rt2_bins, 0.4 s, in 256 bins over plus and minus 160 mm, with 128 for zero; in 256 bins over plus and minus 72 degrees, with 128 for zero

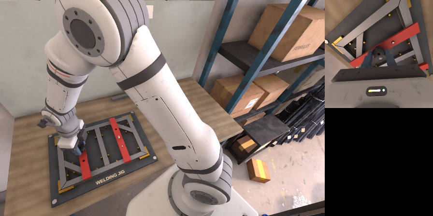R 470 224 60, -1 0 -100, 76 -65 0, 37. Base. Camera 57 222 671, 46 -51 -73, -65 -76 12

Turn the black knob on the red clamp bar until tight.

0 128 128 128 128 128 45 191 128 128 128
